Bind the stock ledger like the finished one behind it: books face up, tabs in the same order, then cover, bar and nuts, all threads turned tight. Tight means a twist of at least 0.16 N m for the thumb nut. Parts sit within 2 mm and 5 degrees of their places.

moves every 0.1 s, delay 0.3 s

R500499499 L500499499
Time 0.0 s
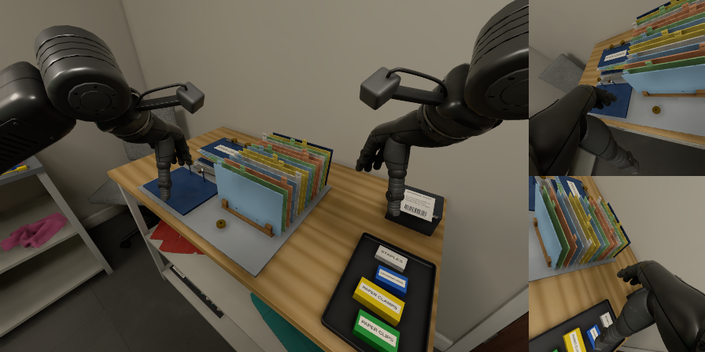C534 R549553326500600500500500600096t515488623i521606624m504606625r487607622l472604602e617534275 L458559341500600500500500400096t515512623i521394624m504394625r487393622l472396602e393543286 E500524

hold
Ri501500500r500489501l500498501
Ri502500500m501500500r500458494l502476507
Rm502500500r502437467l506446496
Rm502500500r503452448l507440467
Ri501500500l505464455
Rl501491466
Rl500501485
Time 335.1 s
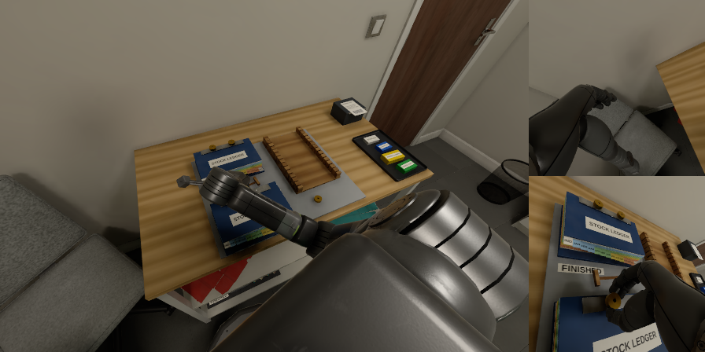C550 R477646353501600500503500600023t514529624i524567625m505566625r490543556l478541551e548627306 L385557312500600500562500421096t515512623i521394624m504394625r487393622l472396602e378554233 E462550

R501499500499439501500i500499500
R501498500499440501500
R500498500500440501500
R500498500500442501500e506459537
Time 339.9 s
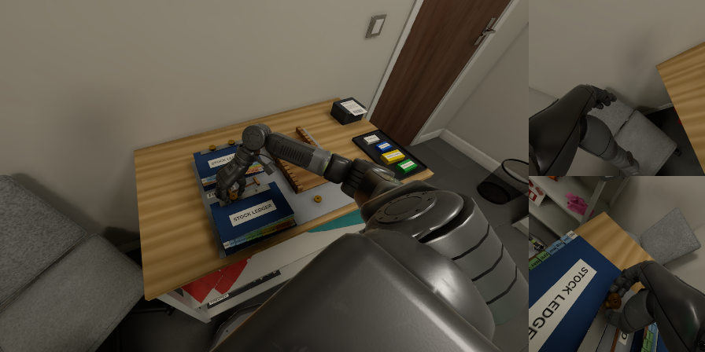C551 R477646353501600500426501433027t515526624i524568626m506568625r490540562l478540554e557601336 L385557312500600500562500421096t515512623i521394624m504394625r487393622l472396602e378554233 E462550

R500498499500462499500t500505500i500494499m500495500r500500502
R501499500500489499500l501499503
R502500499500521500500i500499500m500499500e518502499
R502500499501545500500t501515496i499493498m499495497r500500498l500500499
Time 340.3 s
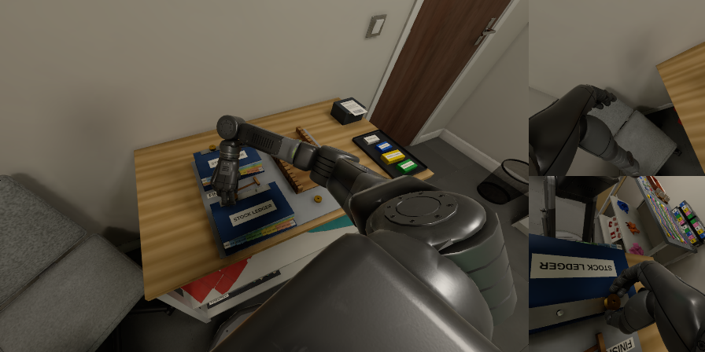C551 R476646352500600500488500401027t515525624i524567626m506568625r490540565l478540557e542597341 L385557312500600500562500421096t515512623i521394624m504394625r487393622l472396602e378554233 E462550

R502499499500558500500t504525491i498489496m499490495r500500497l500500497
R502499499500562500500t505523492m500491496r500500497l501500497
R501499498500562501500i498489497m500491497r500500497l501501497
R501499498500562501500t506520494r500500497
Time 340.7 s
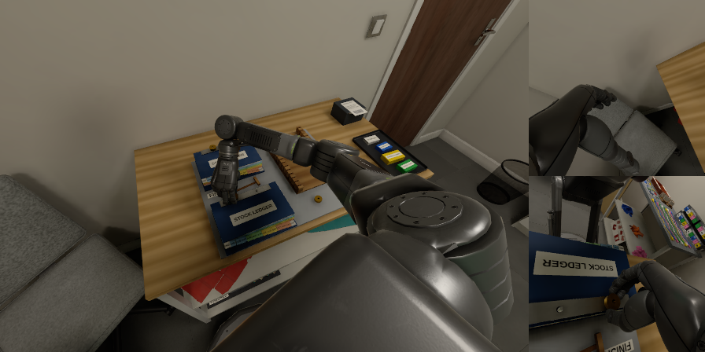C551 R477646353501600501464501407019t513529624i524563625m506563624r490540565l479539559e552597340 L386557312500600500562500421096t515512623i521394624m504394625r487393622l472396602e378554232 E462550

R501498497500561501500t506518494i498489497m500492497r500500497l500500498e541508478
R500499497500559501500t506515496i499491498m500493498r500500497l500500498e525526468
R500499497500559501500t505513496i499492498m500495498l500500498e510539460
R500499497500560500500t505511497i499494498r500501497l500501498
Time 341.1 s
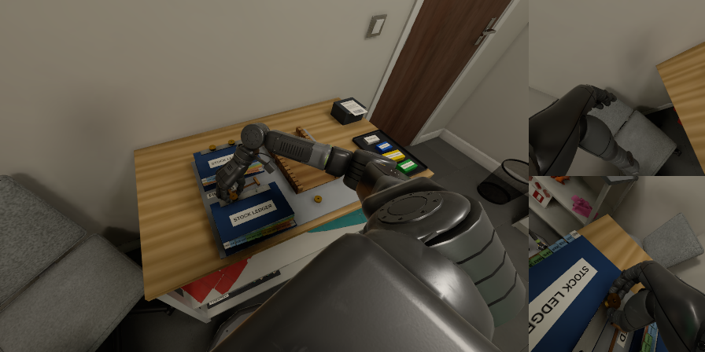C551 R477646353501600500411501455018t512530624i524564625m506563624r490540561l479540555e567598336 L385557312500600500562500421096t515512623i521394624m504394625r487393622l472396602e378554232 E462550

R500499497500561500500t505510497m500496499l500501498e485539463
R500499497501561500500t505510498
R500499497501562500500t505511497i499493498r500501499l500501499
R499499497501562500500t505512497i499492498m499495498
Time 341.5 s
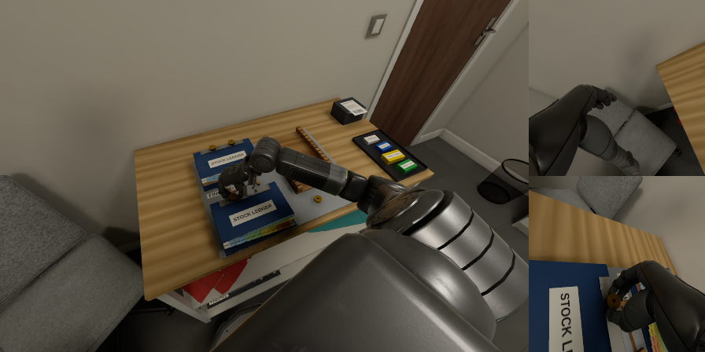C551 R477646353501600499405501532019t513530624i524564625m506563625r490540558l479540553e573610323 L385557312500600500562500421096t515512623i521394624m504394625r487393622l472396602e378554233 E462550

R499499497501563500500r499502499
R499498498501562500500
R499498497500546500500
R499498498500523500500
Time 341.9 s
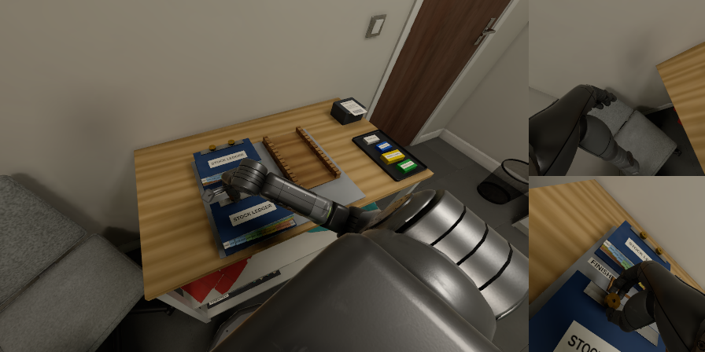C551 R477646353500600500469500595019t514529624i524564625m506563625r490542556l478542551e553626307 L385557312500600500562500421096t515512623i521394624m504394625r487393622l472396602e378554233 E462550

hold
hold
hold
R499498499500497500500t502507498i499494498m500497499
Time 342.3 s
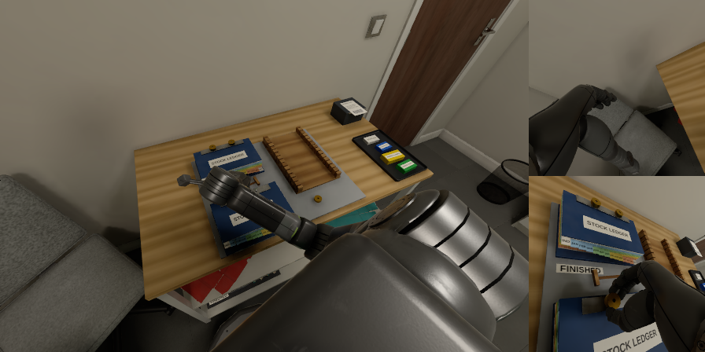C551 R477646352500600500520500598019t515530624i524565625m505563625r490543556l478542551e540629302 L385557312500600500562500421096t515512623i521394624m504394625r487393622l472396602e378554233 E462550

R499498499500491500500t500502500i500499500m500499500
R500499499500472500500t500499500i500501500m500501500e530495511
R500499499500453500500t500499500i500501500m500502500
R501499499500442501500t500498500i500502500m500502500
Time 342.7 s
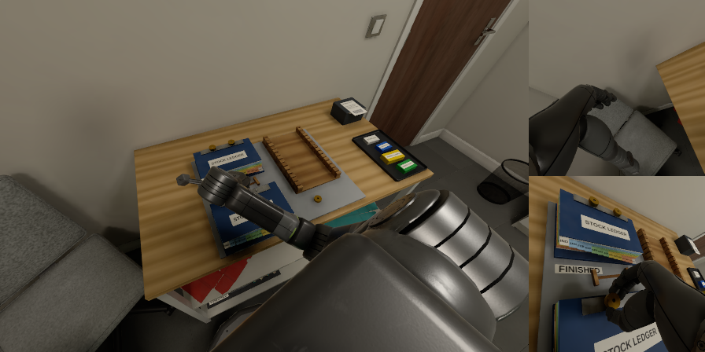C551 R477646353500600500517500598019t515529624i524565625m505563625r490543556l478542551e541629303 L385557312500600500562500421096t515512623i521394624m504394625r487393622l472396602e378554233 E462550

R501498499500439501500t500498500i500502500m500502500e559472529
R500498499500439501500t500498500
R500498500500439501500
R500499500499441501500
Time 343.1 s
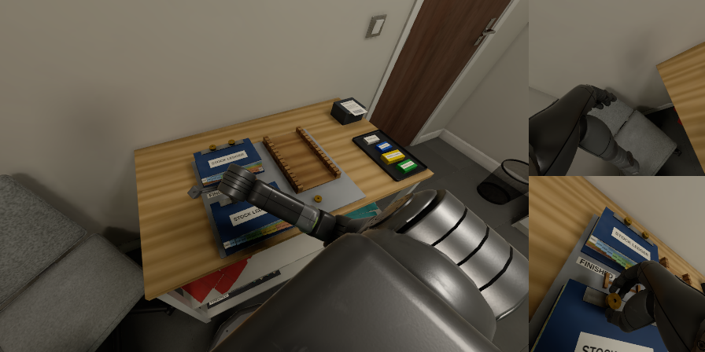C550 R477646353501600500465501594024t515528624i524567626m505566625r490543556l478542551e556625308 L385557312500600500562500421096t515512623i521394624m504394625r487393622l472396602e378554233 E462550

R501499500499441501500
R500498500499441501500r500500501l500500501e500462537
R500498501499442501500m501501500r500500503l501498503e487467535
R500498502500441501500r500499503
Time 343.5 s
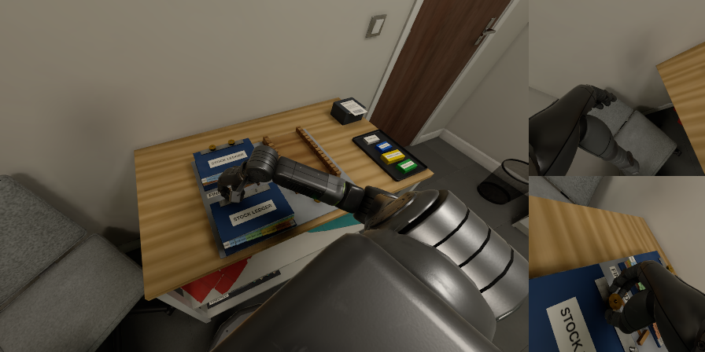C551 R476646352501600500408501538027t514526624i524568626m505567625r490543556l478542551e572611322 L385557312500600500562500421096t515512623i521394624m504394625r487393622l472396602e378554233 E462550

R500498500499440501500r501497504l500499502
R499498498499439500500r500498504l501498503
R499498498500439500500l501498503
R499498498500438500500r500500502l501499503
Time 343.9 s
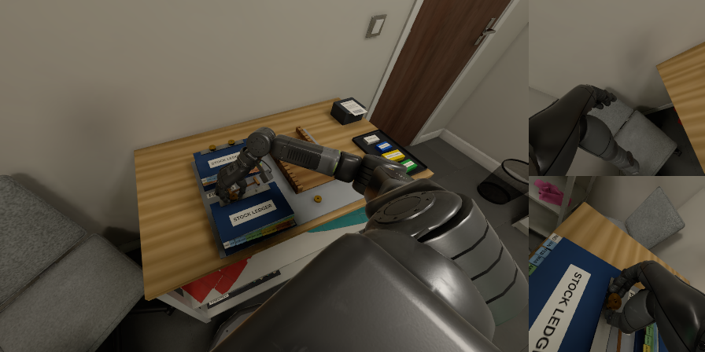C551 R477646353501600501408501461027t514526624i524569626m506568625r490542559l479540554e568599335 L385557312500600500562500421096t515512623i521394624m504394625r487393622l472396602e378554233 E462550

R499498498500440500500t501501500i499497500m500499500r500500504l500501503e446485512
R500498499500459499500t501502500i499494500m500495500
R501498500500486499500t500501500
R502500499500518499500t500507499i500496499m500498499r500501500
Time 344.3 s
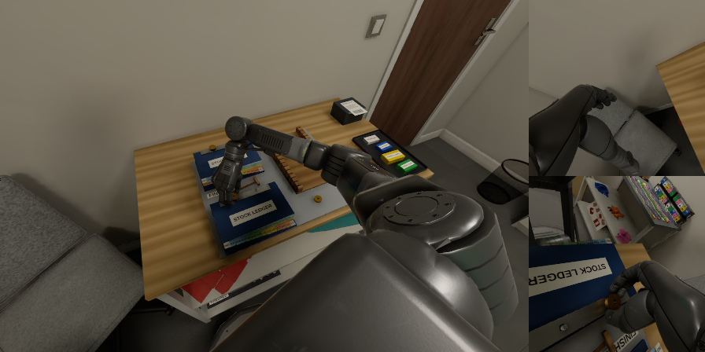C551 R477646352499600500476500403028t515525624i524568626m506568625r490540563l479538557e543595342 L385557312500600500562500421096t515512623i521394624m504394625r487393622l472396602e378554233 E462550

R502500499501543500500t501517495i499492497m500495497r500500497l500500498
R502500499501557500500t503525492i498489496m500492496e551508492
R501499499500561500500t505523492r500500497l501500497
R501499499500562500500t506522493i499489496m499492497r500500497
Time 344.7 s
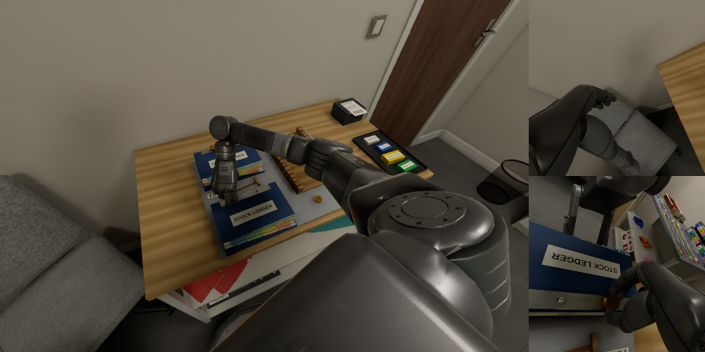C551 R477646352500600500492500400022t515527624i524564626m506564625r490540566l479539559e542594343 L386557312500600500562500421096t515512623i521394624m504394625r487393622l472396602e379555233 E462550

R501499498500563500500t506521493r500500497l501501498
R501499497500561501500t506519494i498489497r500500497l500500498e542507479
R500498497500559501500t506517495i498490497m500493498r500500497l500500498e528524469
R500498497500559501500m500494498l500500498e513538461
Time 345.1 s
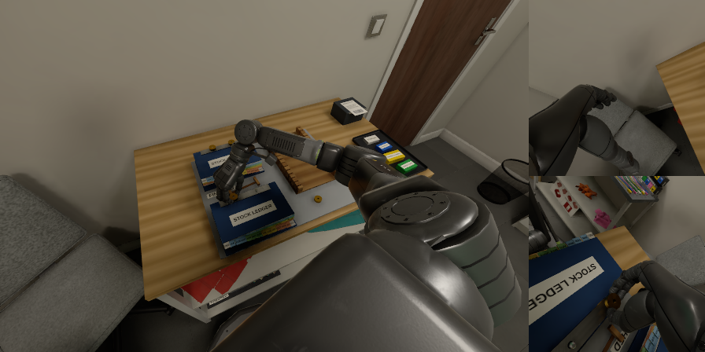C551 R477646353501600500423501436018t513530623i524564625m506563624r490540562l479539556e562597338 L385557312500600500562500421096t515512623i521394624m504394625r487393622l472396602e378554232 E462550

R500499497500560501500t506515496i499490497r500501498l500501498
R500499497501561500500i498491497m500495498r500501498l500501498e488539464
R500499497501561500500t506514496
R499498497501562500500t505513496r500501499l500501499
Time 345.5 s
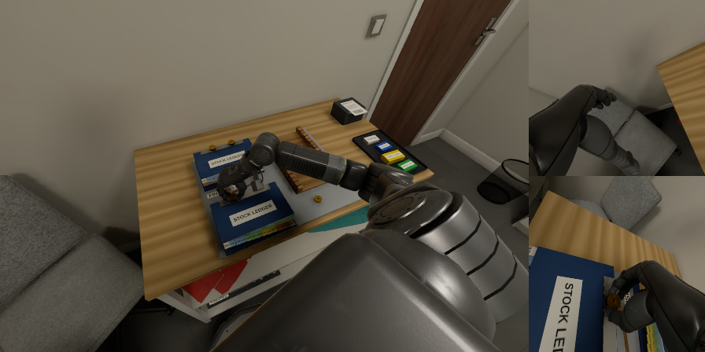C551 R477646352501600499402501520019t513530624i524564625m506563624r490540559l479540553e574608324 L385557312500600500562500421096t515512623i521394624m504394625r487393622l472396602e378554232 E462550

R499498498501562500500
R499498498501563500500t504514496i499490497r499501499
R499498498500563500500
R499498498501547500500t501507498i499495499m500498499
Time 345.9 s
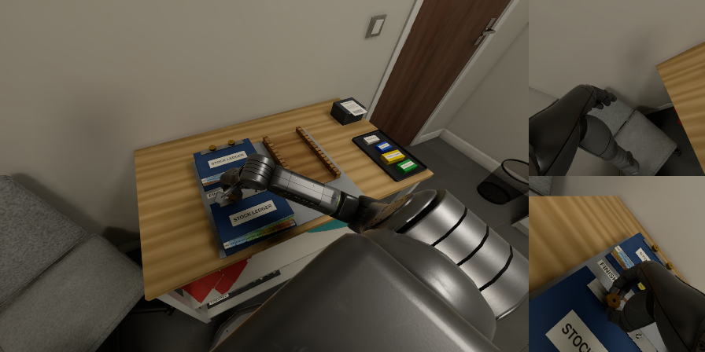C551 R477646353500600500439500579019t515530624i523565625m506563624r490541557l478541551e565619314 L385557312500600500562500421096t515512623i521394624m504394625r487393622l472396602e378554233 E462550

R499498498501520499500t499500500i499500500m500501500r501500500
R500498499501488499500t500499500i500501500m500501500e512497507
R500498499500462500500t501498500i500502500m500501500
R501499500500445500500t501498500m500502500
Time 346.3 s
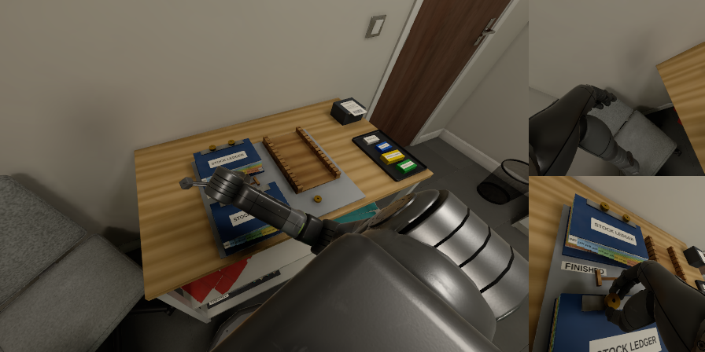C550 R477647353499600500513501599019t515530624i523565625m506563624r490542556l478541551e544628305 L385557312500600500562500421096t515512623i521394624m504394625r487393622l472396602e378554233 E462550

R501499499500440500500i500501500m500501500
R501499499500439501500
R500499499499438501500
R500498500499440501500
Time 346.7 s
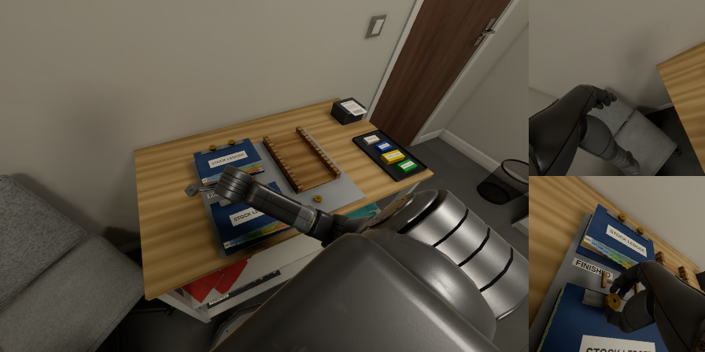C550 R477646353501600500464500593025t515527624i523567626m506566625r491542556l478541551e560623311 L385557312500600500562500421096t515512623i521394624m504394625r487393622l472396602e378554233 E462550

R500498500499442501500
R500498500500444501500m500499499e506460537
R500498501500444501500e494462537
R501498501499445501500
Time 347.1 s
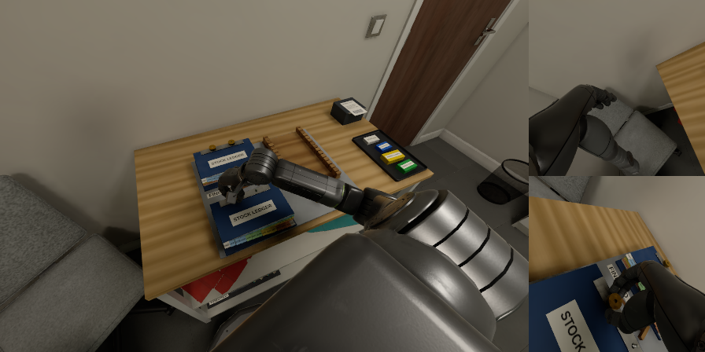C551 R476646352501600500407501537026t515527624i523568626m506567625r491542556l478541551e573608324 L385557312500600500562500421096t515512623i521394624m504394625r487393622l472396602e378554233 E462550

R500499500499442500500
R499499498499439500500
R499498499500438500500
R499498499500438500500m500500501r500499502l500499501
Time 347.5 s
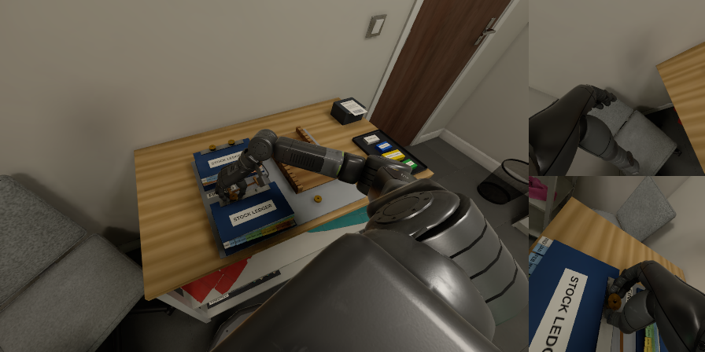C551 R477646353501600501404501473026t515526624i523568626m506567624r491542556l478541551e571598334 L385557312500600500562500421096t515512623i521394624m504394625r487393622l472396602e378554233 E462550

R499498499500438500500l500498502
R500498499500446500500t500503500i500495499m501499501r499499509l501498508
Rt500501500i500498499m501501500
R501499499500498499500t501512497i500494498m500495498r499500504l500500504
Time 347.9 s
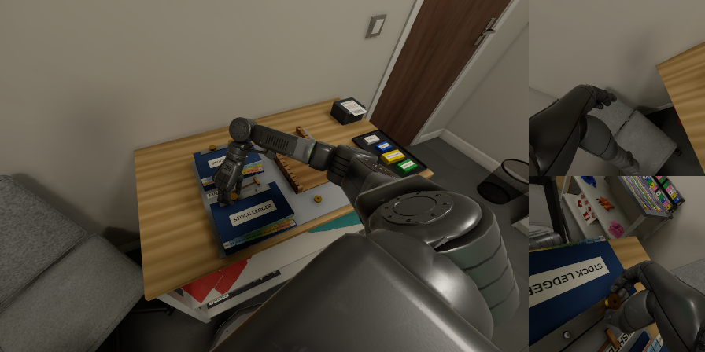C551 R477646353500600500464500407026t515526624i523568626m506566624r491541557l478541552e546596342 L385557312500600500562500421096t515512623i521394624m504394625r487393622l472396602e378554233 E462550

R501499499500529499500t502524492i499489497m499489496r500501498l500501498
R502499499500549500500t504535485i498483494m499485493r500500497e542507494
R502499498500560500500t505532486m500488495r500500497
R502499498500563500500t506531487i497484495r500500497l501501498
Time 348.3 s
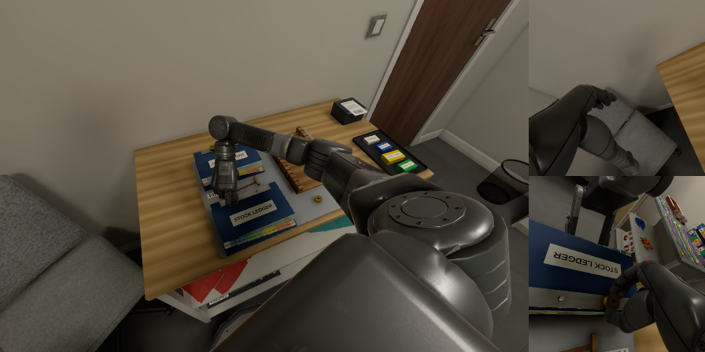C551 R477646353500600500494500400020t515529624i524565625m506564624r490540565l479539559e543595342 L386557312500600500562500421096t515512623i521394624m504394625r487393622l472396602e379554233 E462550

R501499498500562500500t507528489i498485495l501501498
R501499498500561500500t507525491i498487496m499490496r500501497l500501498
R500499497500561501500t507522493i498489497m499491497l500500498e537513475
R500499496500560501500t506518495i498491498m499493498r500501497l500500498e522533463
